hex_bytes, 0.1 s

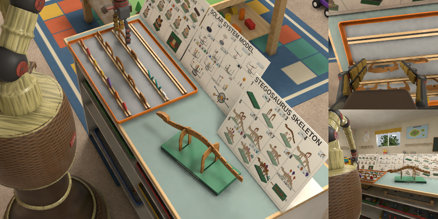R -207 1408 1772, 0 100 0, 43 0 -90, 106. Camera 1466, -1 74 67, 100 1 0

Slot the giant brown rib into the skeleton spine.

800800800800800800656
